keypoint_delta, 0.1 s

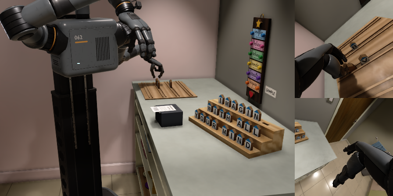R -26 160 1027, 0 100 0, 62 0 -78, 96, tips 17 -13 122, 29 106 123, 6 107 125, -18 107 121. L 64 499 2076, 1 100 0, -99 1 -15, 21, tips 17 -28 123, 25 -65 125, 6 -66 125, -13 -40 67. Base. Camera 1400, 0 30 95, 100 1 0

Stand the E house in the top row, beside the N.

R500500500t500500500 L502518494505500500495500498t500497500i500504500m500504500r500500500 B500500500
